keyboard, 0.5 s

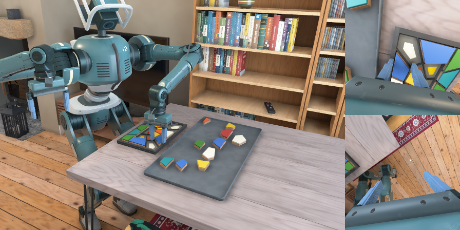R -438 413 982, 0 100 0, -74 0 -67, 110. L -49 592 1123, 1 100 0, -88 1 47, 47. Base. Camera 621, 1 39 92, 100 -2 0

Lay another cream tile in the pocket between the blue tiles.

L> d40 r33 s18 q17 z40
